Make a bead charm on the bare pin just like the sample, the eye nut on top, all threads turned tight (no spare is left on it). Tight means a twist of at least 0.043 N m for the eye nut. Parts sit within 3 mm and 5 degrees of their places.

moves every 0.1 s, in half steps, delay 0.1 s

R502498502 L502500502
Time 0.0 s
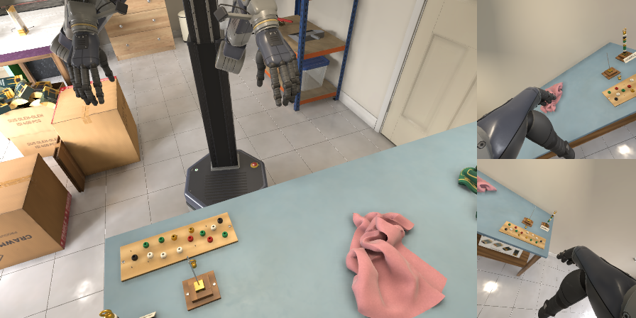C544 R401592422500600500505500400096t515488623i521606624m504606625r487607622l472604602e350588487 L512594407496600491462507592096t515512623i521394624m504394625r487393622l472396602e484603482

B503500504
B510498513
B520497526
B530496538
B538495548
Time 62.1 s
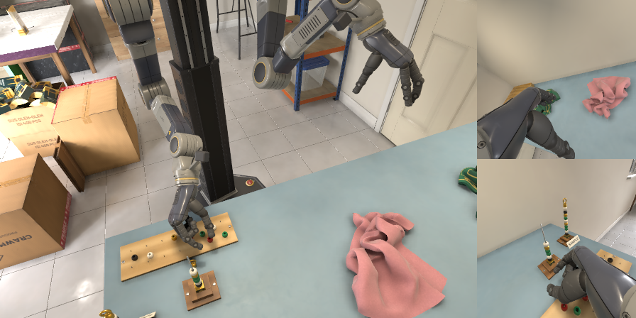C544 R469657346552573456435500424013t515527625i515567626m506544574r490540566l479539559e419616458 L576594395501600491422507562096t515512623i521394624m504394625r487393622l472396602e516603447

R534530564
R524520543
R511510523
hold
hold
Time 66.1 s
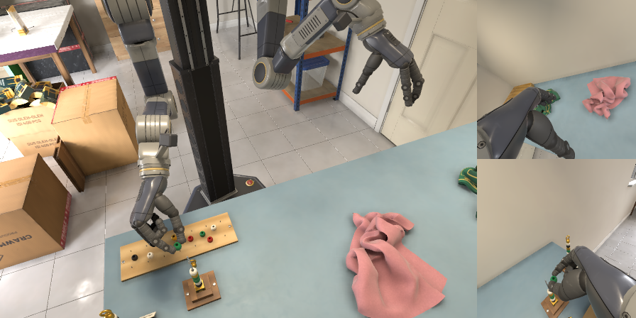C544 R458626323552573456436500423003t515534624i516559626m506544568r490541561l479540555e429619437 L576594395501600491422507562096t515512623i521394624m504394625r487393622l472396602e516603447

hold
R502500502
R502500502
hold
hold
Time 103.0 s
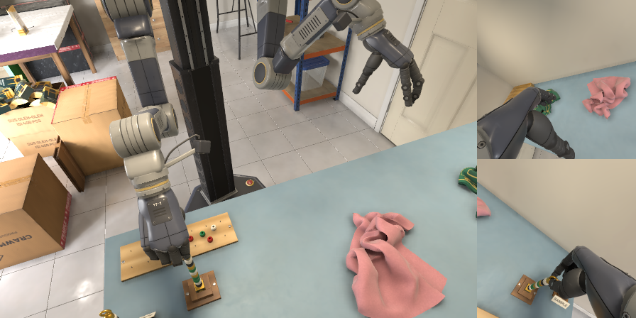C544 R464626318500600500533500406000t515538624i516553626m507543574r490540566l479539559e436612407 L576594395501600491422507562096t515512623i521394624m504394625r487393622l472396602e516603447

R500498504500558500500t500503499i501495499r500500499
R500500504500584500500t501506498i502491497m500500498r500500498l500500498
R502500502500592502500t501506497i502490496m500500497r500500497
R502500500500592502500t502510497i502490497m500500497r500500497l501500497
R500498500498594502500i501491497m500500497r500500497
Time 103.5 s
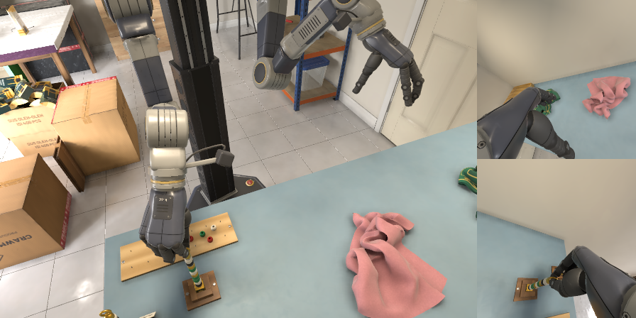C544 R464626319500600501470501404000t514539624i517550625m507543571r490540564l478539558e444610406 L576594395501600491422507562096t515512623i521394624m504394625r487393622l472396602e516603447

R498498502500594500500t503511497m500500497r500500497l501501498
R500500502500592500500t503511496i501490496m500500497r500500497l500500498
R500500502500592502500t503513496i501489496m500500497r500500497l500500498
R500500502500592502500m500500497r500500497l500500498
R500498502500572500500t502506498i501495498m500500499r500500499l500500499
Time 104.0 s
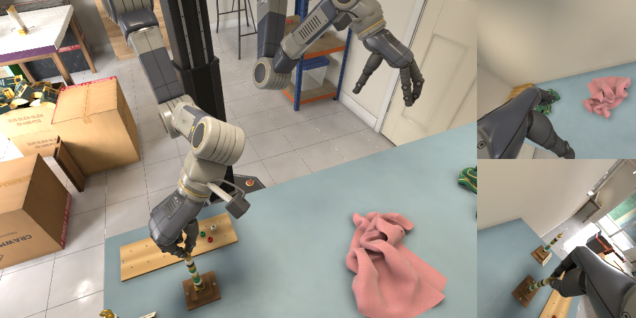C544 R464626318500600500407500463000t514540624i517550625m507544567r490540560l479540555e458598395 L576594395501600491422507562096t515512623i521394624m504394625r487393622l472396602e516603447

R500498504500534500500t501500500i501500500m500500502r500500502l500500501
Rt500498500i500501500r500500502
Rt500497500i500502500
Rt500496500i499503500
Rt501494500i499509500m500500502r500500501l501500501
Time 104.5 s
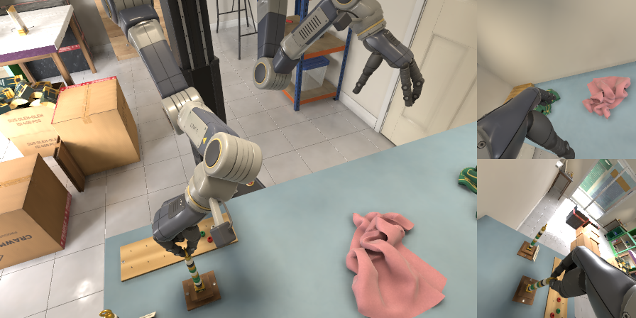C544 R464626319500600500401500486000t514537625i517551625m507544568r490540561l478540555e460595392 L576594395501600491422507562096t515512623i521394624m504394625r487393622l472396602e516603447

Rt501496500m500500504r500500502l500500502
Rt501499500m500500504r500501504l501499502
Rl500499502
Ri499500500m499500502r500500502l500500502
R500498502500478500500t500493500i499508500r500500502l500500502
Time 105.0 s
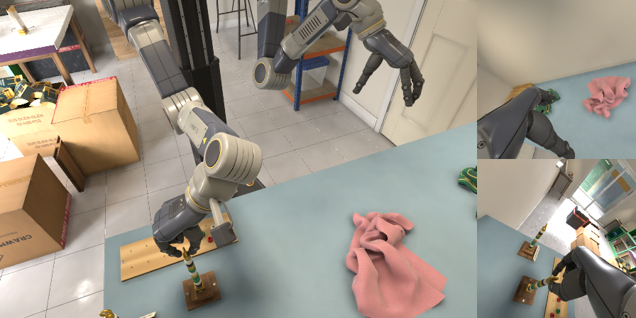C544 R464626319500600500401500485003t515533625i516560625m507544573r490540565l479539558e460595392 L576594395501600491422507562096t515512623i521394624m504394625r487393622l472396602e516603447

R500500502500436500500t500492500
R498500502500406500500m500500501
R498498504500398500500
R498498504500398500500
R500500502500398500500
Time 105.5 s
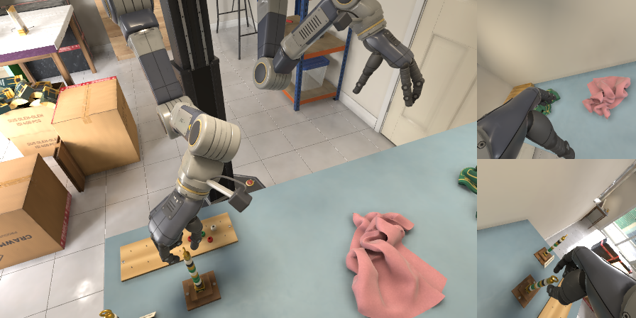C544 R464626318500600500428500431014t515526625i515567625m506544574r490540566l479539560e450606402 L576594395501600491422507562096t515512623i521394624m504394625r487393622l472396602e516603447

R500500502500398500500
R500500502500396500500
R498498502500396500500
R498498502500398500500
R498500502500398498500t500507500i500496500
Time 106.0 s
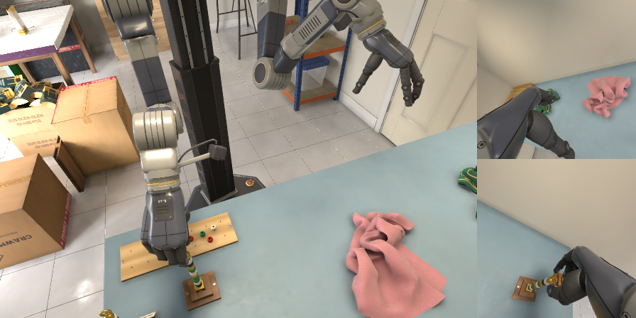C544 R464626319499600500527500404015t515526625i515567625m506544574r490540566l479539560e437612408 L576594395501600491422507562096t515512623i521394624m504394625r487393622l472396602e516603447

R498500502502398498500
R498498502502398500500i500496500
R500498502500396500500t500504500i500496500
R500498502502396498500t500505500i500496500
R498498502502396498500i500495500
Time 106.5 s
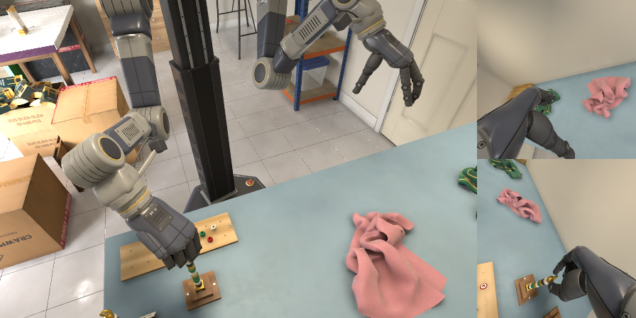C544 R464626318499600499595501469005t515533625i516562625m506544574r490540566l479539560e431602391 L576594395501600491422507562096t515512623i521394624m504394625r487393622l472396602e516603447

R498496502500420498500i500495500
R500496504500462500500t500503499i500497499
Rt501508498i501493498m500500498r500500498l500500498
Rt500502499i500498499m500500499r499500500l501500500
Rt501505499i501495499m500500498r500500498l500500499
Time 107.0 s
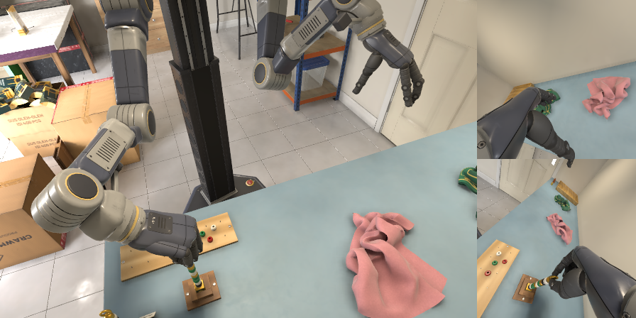C544 R464626318500600500599500515000t515540624i516555624m506544573r490540565l479539559e430595383 L576594395501600491422507562096t515512623i521394624m504394625r487393622l472396602e516603447

Rt501507497i501492497m500500497r500500497l501500497
R500500502500524500500t501509497l501500497
R500500502500566500500m500500497r500500497
R502500504500594500500m500500497r500500497l500500498
R502498504500602500500m500500497l500500498
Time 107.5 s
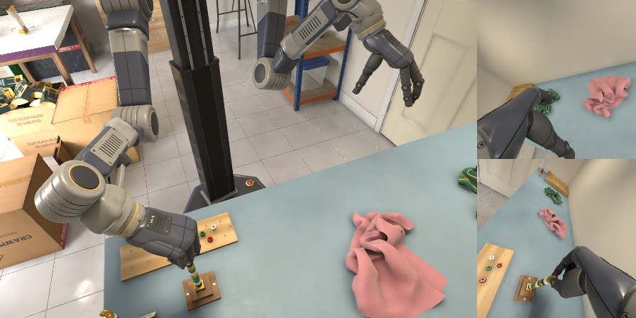C544 R464626318500600500600500492000t515542623i517552623m506544570r490540562l479539556e431600388 L576594395501600491422507562096t515512623i521394624m504394625r487393622l472396602e516603447

R500500504500604500500m500500497r500500497l500500498
R500500502498604500500m500500497r500500497l500501498
R502498502498602502500
R502498502500602502500t502507498m500500497r500501498l500501498
R500500502500604500500
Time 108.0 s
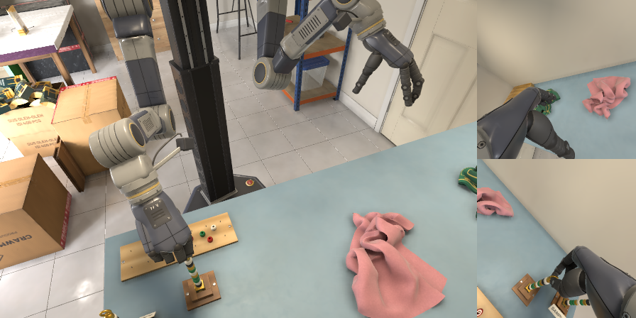C544 R464626319500600501540501408000t515542623i517552623m506544566r491540558l479540553e437612408 L576594395501600491422507562096t515512623i521394624m504394625r487393622l472396602e516603447

R500500502498604500500
R502498504498602502500m500501498r499501499l500501499
R502498502500602502500
R500498500500604502500
R500498502502604502500t502507497r500502499l500501500
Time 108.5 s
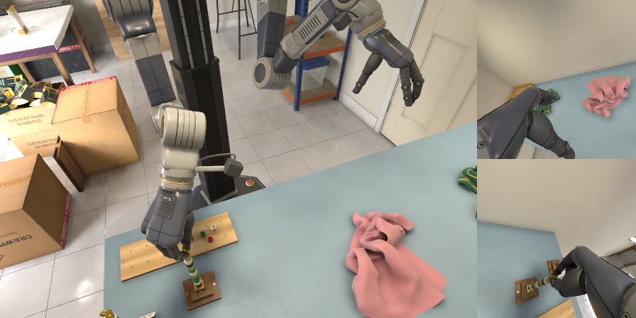C544 R464626319501600500455500411000t515542623i517552623m506545563r490541557l478541551e445610406 L576594395501600491422507562096t515512623i521394624m504394625r487393622l472396602e516603447

R500498502502604502500
R500498502500604502500
R500498504500580500500
R500498504500536500500
R500498504500508500500
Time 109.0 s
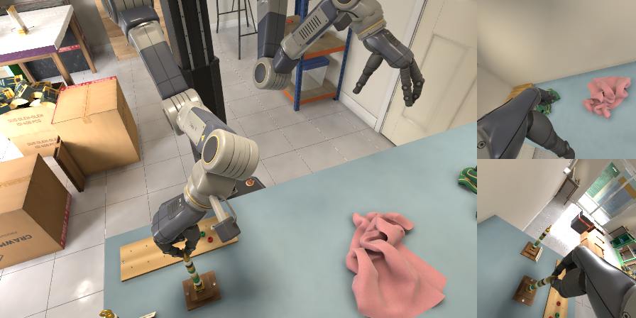C544 R464626318500600500401500485000t515542623i517552623m506545562r490543556l478542551e460595393 L576594395501600491422507562096t515512623i521394624m504394625r487393622l472396602e516603447

hold
hold
Ri501495499
Rt501503499i500498499
Rt500499500i500500499
Rt500498500i500502500
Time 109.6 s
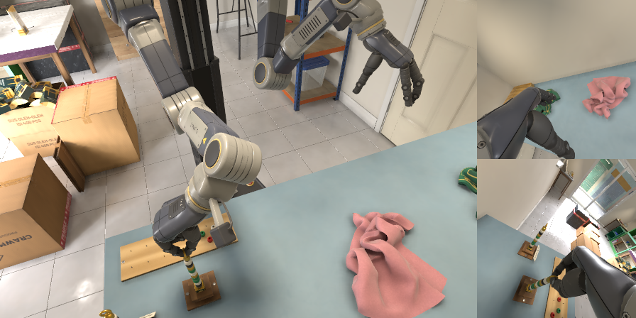C544 R464626319500600500401500485000t515542623i517553623m506545562r490543556l478542551e460595393 L576594395501600491422507562096t515512623i521394624m504394625r487393622l472396602e516603447

Rt500501500i500499500
R498498502500474500500t500499500i500501500
R498498502500432500500t500497500i499503500
R500500504500404500500t500486501i498514501m500500502r500499502l500500502
R500498504500398500500t500484501i498517502m500499507r500498506l501498505e439556549
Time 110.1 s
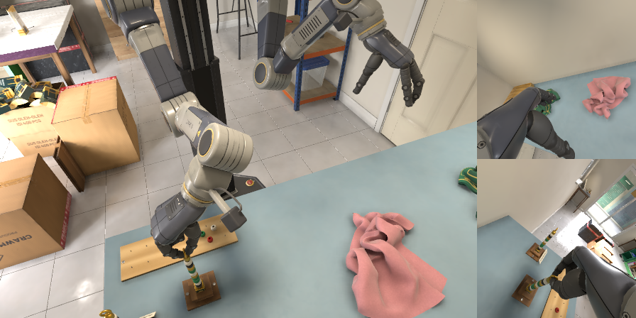C544 R464626318500600500412500453000t515539623i516555624m506545562r490543556l478542551e457600397 L576594395501600491422507562096t515512623i521394624m504394625r487393622l472396602e516603447

R498498504500398500500t500489501i499510501m500499505r500498504l501497505
R498500502500396500500m500499507r500497504l501498505
R500500502500396500500i500499500m500500505r500498504l500500503
R500498502500398500500m500500505l500500502
R500498502500398500500l500500502
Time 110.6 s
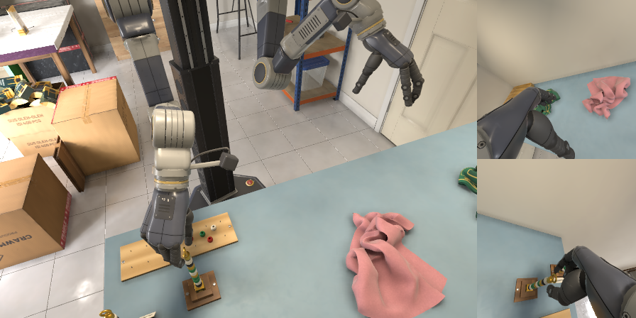C544 R464626319500600501490501400015t515525624i515568625m507544572r490539563l478540558e442611408 L576594395501600491422507562096t515512623i521394624m504394625r487393622l472396602e516603447

R498500502500398500500t500501500m500500502r500501502
R498500502500398498500t500505500i500496500
R498500500500396498500
R498498500500396498500t500505500i500496500
R500498502502398498500t500504500i500496500
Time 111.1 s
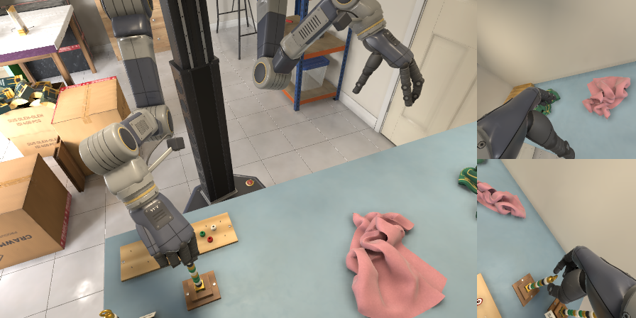C544 R464626318499600499577500436009t515530624i515565625m507544574r490540566l478539559e434610403 L576594395501600491422507562096t515512623i521394624m504394625r487393622l472396602e516603447

R500498502502398500500t500504500i500496500
R500498502502396500500t500504500i500495500
R498496504502424498500t500504500i501495500
R498496504500468498500t500500499i500499500
Rt501505499i501495499m500500499
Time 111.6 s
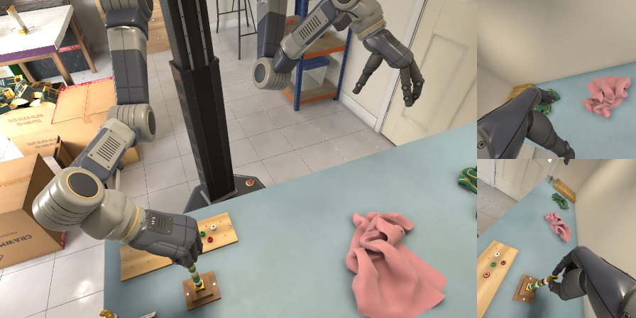C544 R464626318500600500599500514000t515535624i516558625m507544574r490540566l478539559e430595383 L576594395501600491422507562096t515512623i521394624m504394625r487393622l472396602e516603447

R500496504500500500500t500501500i500499500m499500500
Rt500504500i500496499
Rt500501501i500498501m500500501
Rt500503500i501497500
Rt500503500i501496500
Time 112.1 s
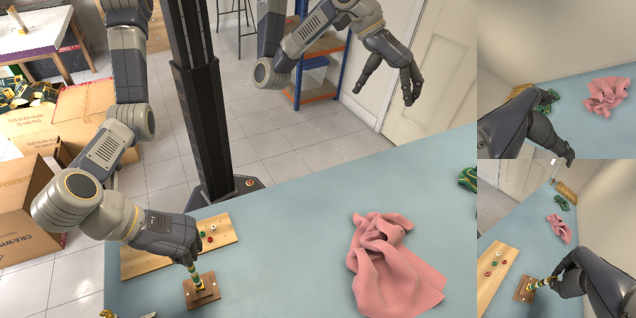C544 R464626318500600500599500514000t515538624i516555626m506544574r490540566l478539559e430595383 L576594395501600491422507562096t515512623i521394624m504394625r487393622l472396602e516603447

Rt500505500
Rt500503499i500496499m500500499
Rt501507497i501492497m500500497r500501498l501500498
Rt501510495i501488495r500500497
R500500504500526500500i502490496m500500497l501500497
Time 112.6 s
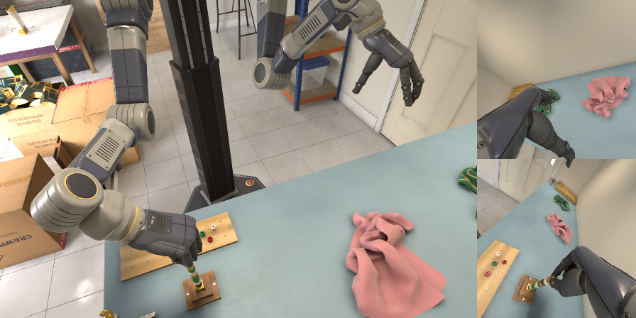C544 R464626318500600500599500514000t515541624i517552625m506544573r490541565l479539558e430595383 L576594395501600491422507562096t515512623i521394624m504394625r487393622l472396602e516603447

R502500504500568502500t502510497m500500497r500500497
R502500504500596502500t502510497m500500497r500500497l500500498
R500500504498604500500m500500497r500500497l500500498
R500500504498604500500m500500497r500500497l500500498
R502500502500604500500
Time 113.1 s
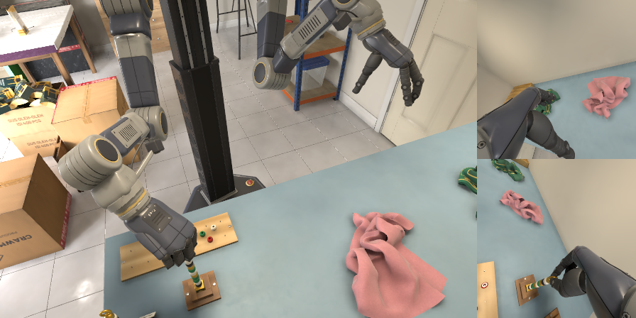C544 R464626319500600500583500444000t515541624i518551625m506544568r490540560l479540555e432606397 L576594395501600491422507562096t515512623i521394624m504394625r487393622l472396602e516603447

R502500502500602500500m500500497r500501497l500501498
R502500502498602500500
R502500502498604502500t503510497m500500497l500501498
R502500504500604502500m500501498r499501499l500501498
R502500502500602502500
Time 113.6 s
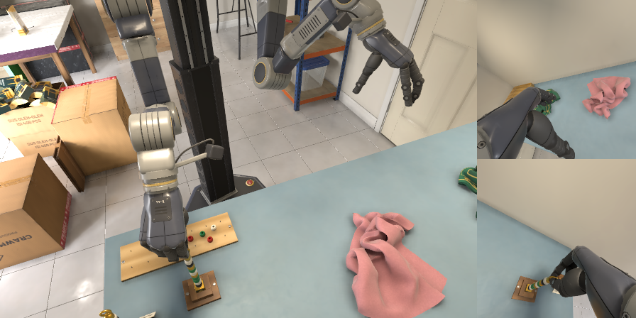C544 R464626319501600500490500400000t515542624i518551625m506544564r490541557l478541552e440612409 L576594395501600491422507562096t515512623i521394624m504394625r487393622l472396602e516603447

R500500502500604502500
R500500502500604500500r500502499
R502500502500604500500
R502500502502604502500
R500500502502602502500
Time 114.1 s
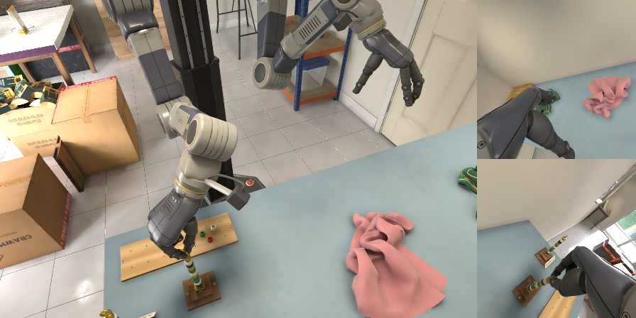C544 R464626318501600500412500453000t515542624i518551625m506545563r490543556l478541551e455602398 L576594395501600491422507562096t515512623i521394624m504394625r487393622l472396602e516603447

R500498504500576502500t501504499i500496499
R500498504500534500500t500499500i500501500
Rt500498500i500502500
Rt500497500i500503500
Rt501497500i500504500
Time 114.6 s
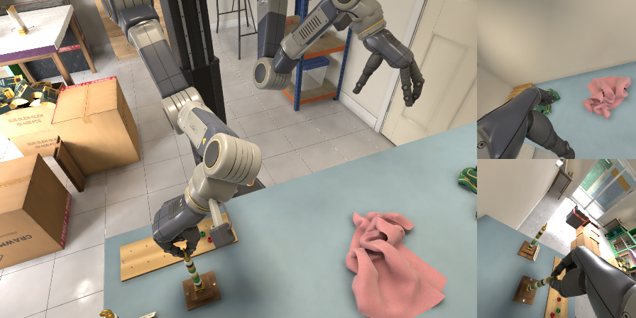C544 R464626319500600500401500486000t514539624i517553625m506545563r490543556l478541551e460595392 L576594395501600491422507562096t515512623i521394624m504394625r487393622l472396602e516603447

Rt501497500
hold
Rt500500499i499500500
R500498502500472500500t500491500i499509500m500499504r500498504l501498502
R500498502500430500500t500490500i499511500r500499504l501498505
